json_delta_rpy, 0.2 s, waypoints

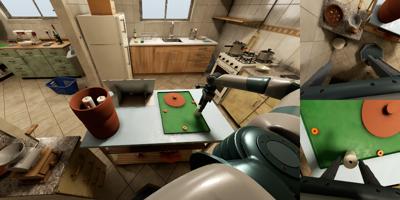R 385 -671 96, 0 1 -100, 65 -76 -1, 64. L 366 482 501, 0 0 -100, 0 -100 0, 128. Base. Head -31 43. Camera 124 -43 688, 63 -37 -68, -51 -86 0

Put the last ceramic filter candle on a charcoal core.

{"right": {"position": {"x": 0.6, "y": -0.1, "z": -23.8}, "rotation": {"roll": -0.1, "pitch": -0.2, "yaw": 0.0}}, "left": {"position": {"x": 0.0, "y": 0.1, "z": -0.1}}, "base": {"forward": 0.1, "left": 0.0, "turn_left": 0.0}}
